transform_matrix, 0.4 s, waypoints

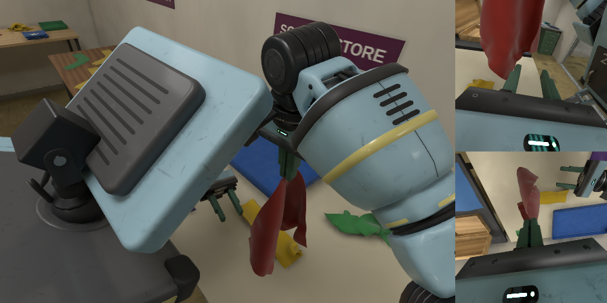R 431 -134 411, 17 1 -98, -3 100 0, 2. L 418 -6 181, -27 -95 -15, -96 27 1, 39. Base. Camera 125 -311 714, 53 58 -62, 75 -66 2
right matrix: -0.984 -0.029 0.174 0.431 -0.029 1.000 0.005 -0.134 -0.174 0.000 -0.985 0.411; gripper: 0.002
left matrix: -0.036 -0.963 -0.268 0.418 -0.147 0.271 -0.951 -0.006 0.989 0.005 -0.151 0.181; gripper: 0.039
base: 0.000 0.000 0.000

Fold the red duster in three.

right matrix: -0.984 -0.031 0.174 0.431 -0.030 1.000 0.006 -0.134 -0.174 0.001 -0.985 0.411; gripper: 0.003
left matrix: -0.060 -0.897 -0.438 0.408 -0.128 0.442 -0.888 -0.055 0.990 0.003 -0.141 0.194
